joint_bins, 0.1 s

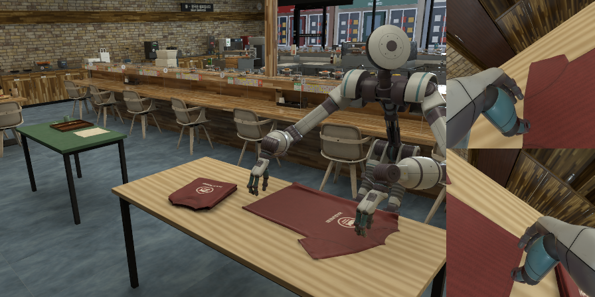R joints 63 37 -32 87 33 -69 25, 853 -309 83, -1 0 -100, 100 0 -1, 51, tips 21 22 153, 30 93 155, 6 94 155. L joints 70 39 -44 84 36 -65 31, 872 284 83, -1 0 -100, -100 0 1, 50, tips 21 -22 153, 30 -93 155, 6 -93 155. Torso joints 450. Base. Camera 2274 883 909, -66 -68 -30, -71 71 -4

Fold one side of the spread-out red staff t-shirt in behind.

128 126 127 123 128 132 126 109 128 128 128 128 128 128 128 128 128 127 126 128 124 126 131 128 108 128 128 128 128 128 128 128 128 128 128 128 128 128
